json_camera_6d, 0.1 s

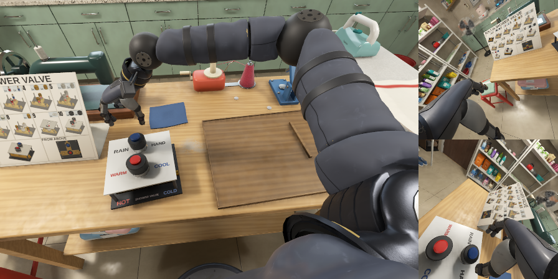R -237 -54 553, 0 64 77, -100 -4 2, 70, tips 15 4 125, 24 89 125, 6 89 125, -10 40 66, -22 40 59. L -524 257 149, 0 64 76, 65 58 -49, 96, tips 15 12 123, 21 -106 124, 4 -106 125, -13 -107 122, -28 -104 102. Base. Head -30 50. Camera 593, 0 -64 -77
{"right": {"position": [-0.237, -0.054, 0.553], "rotation": [-0.044, 0.767, -0.641, -0.999, -0.037, 0.025], "gripper": 0.070, "thumb": [0.015, 0.004, 0.125], "index": [0.024, 0.089, 0.125], "middle": [0.006, 0.089, 0.125], "ring": [-0.010, 0.040, 0.066], "little": [-0.022, 0.040, 0.059]}, "left": {"position": [-0.524, 0.257, 0.149], "rotation": [0.759, -0.499, 0.418, 0.651, 0.579, -0.491], "gripper": 0.096, "thumb": [0.015, 0.012, 0.123], "index": [0.021, -0.106, 0.124], "middle": [0.004, -0.106, 0.125], "ring": [-0.013, -0.107, 0.122], "little": [-0.028, -0.104, 0.102]}, "base": [0.000, 0.000, 0.000], "head": [-0.525, 0.873]}

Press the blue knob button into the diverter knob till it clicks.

{"right": {"position": [-0.200, -0.069, 0.541], "rotation": [-0.044, 0.765, -0.642, -0.999, -0.036, 0.026], "gripper": 0.071, "thumb": [0.015, 0.004, 0.125], "index": [0.024, 0.090, 0.125], "middle": [0.006, 0.089, 0.125], "ring": [-0.010, 0.040, 0.065], "little": [-0.021, 0.040, 0.059]}, "left": {"position": [-0.523, 0.257, 0.148], "rotation": [0.759, -0.498, 0.419, 0.651, 0.580, -0.490], "gripper": 0.096, "thumb": [0.015, 0.012, 0.123], "index": [0.021, -0.106, 0.124], "middle": [0.004, -0.106, 0.125], "ring": [-0.013, -0.107, 0.122], "little": [-0.028, -0.104, 0.102]}, "base": [0.000, 0.000, 0.000], "head": [-0.524, 0.874]}
